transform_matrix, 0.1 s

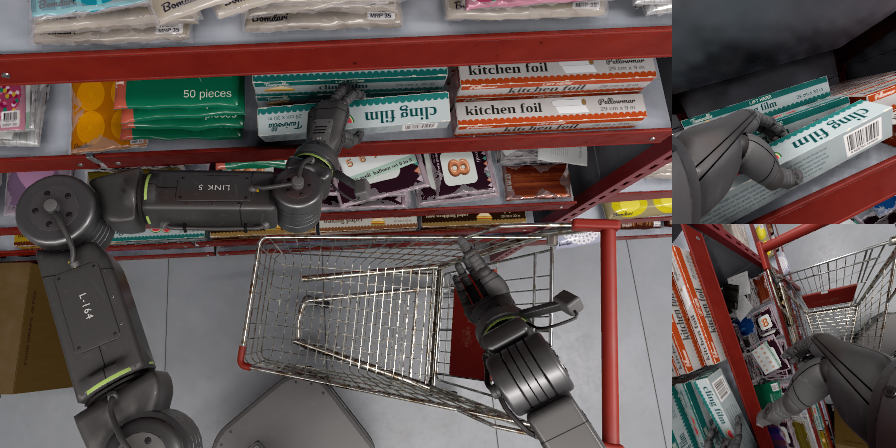R 532 156 1286, 25 94 -22, 25 -28 -93, 75, tips 13 -4 105, 18 83 105, 3 83 105, -11 84 102, -23 83 88. L 559 426 1238, 65 5 -76, -50 -73 -47, 42, tips 13 -14 105, 20 -70 106, 6 -69 105, -9 -36 47, -19 -35 42. Camera 303 164 1986, 16 19 -97, 78 -63 0
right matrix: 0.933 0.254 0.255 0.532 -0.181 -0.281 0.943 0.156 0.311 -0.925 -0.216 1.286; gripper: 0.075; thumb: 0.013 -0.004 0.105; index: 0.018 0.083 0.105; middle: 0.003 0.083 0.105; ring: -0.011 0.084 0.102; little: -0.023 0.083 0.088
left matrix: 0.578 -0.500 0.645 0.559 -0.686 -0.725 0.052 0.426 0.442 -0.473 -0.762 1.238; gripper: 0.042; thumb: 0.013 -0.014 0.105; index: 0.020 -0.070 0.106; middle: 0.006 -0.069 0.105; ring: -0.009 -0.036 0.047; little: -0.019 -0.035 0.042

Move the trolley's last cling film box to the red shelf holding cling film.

right matrix: 0.934 0.253 0.251 0.531 -0.177 -0.283 0.943 0.153 0.310 -0.925 -0.220 1.286; thumb: 0.012 -0.004 0.105; index: 0.018 0.084 0.105; little: -0.023 0.083 0.089
left matrix: 0.599 -0.483 0.639 0.560 -0.673 -0.736 0.074 0.428 0.434 -0.474 -0.766 1.237; gripper: 0.028; thumb: 0.016 -0.037 0.099; index: 0.019 -0.059 0.104; middle: 0.005 -0.059 0.102
